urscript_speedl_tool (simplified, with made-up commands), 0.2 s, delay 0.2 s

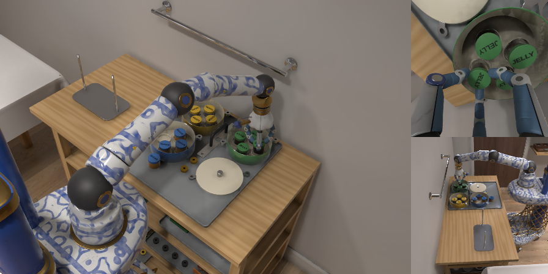R 255 1055 1015, 9 99 -7, 16 5 99, 38, tips 0 -28 146, 23 13 146, -23 13 145. Base. Camera 1121, 4 71 70, 100 -5 0

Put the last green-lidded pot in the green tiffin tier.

speedl(in_tool([-0.001, 0.005, 0.035, 0.00, 0.00, 0.00]), a=5)
rq_move(214)
set_thumb([0.000, 0.000, 0.000])
set_index([0.000, 0.000, 0.000])
set_middle([0.000, 0.000, 0.000])
set_base([0.000, 0.000, 0.00])
